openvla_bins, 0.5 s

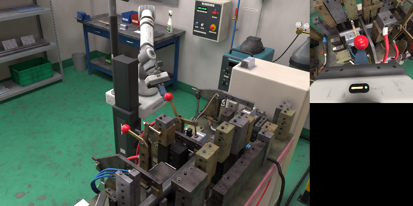R 51 -23 1307, 40 90 -17, -82 27 -50, 0. Base. Camera 1933, 2 -86 -51

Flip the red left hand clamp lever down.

152 128 105 130 128 130 0 128 128 128
